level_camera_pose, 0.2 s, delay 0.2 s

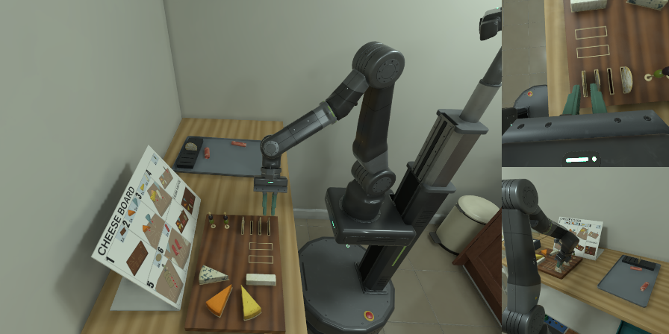R 76 695 614, -2 86 -51, -100 0 4, 17. Base. Camera 782, 1 63 77, 100 -2 0
R519674404498586449400500504017 B500500500

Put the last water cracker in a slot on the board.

R508666423485586451404500528017
